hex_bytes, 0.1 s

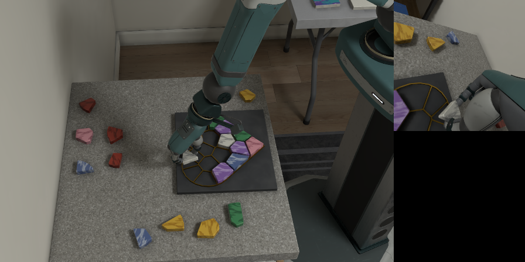R -22 1009 755, 6 97 22, -84 17 -51, 16, tips 15 25 124, 15 67 125, 6 45 63. Base. Camera 1063, 0 77 64, 100 0 0

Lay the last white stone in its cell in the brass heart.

7FD7FE80E8057EF7F4FE1800800800800800800800800800800800800
